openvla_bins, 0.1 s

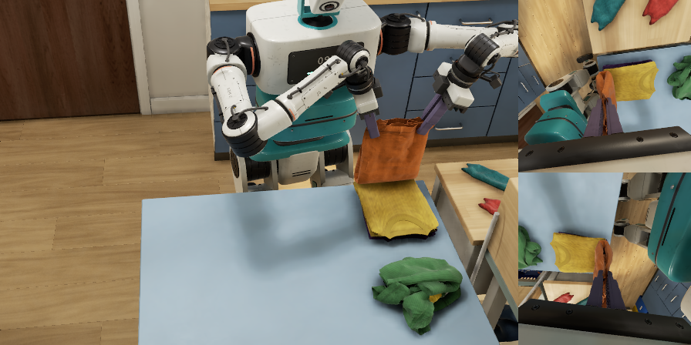R 292 -107 1640, 31 60 74, -12 -74 66, 8. L 420 -116 1653, -37 65 67, 11 74 -66, 8. Base. Camera 2037, 2 -75 -66

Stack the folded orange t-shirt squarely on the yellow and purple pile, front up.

128 134 126 130 128 128 9 128 134 125 128 128 128 16 128 128 128
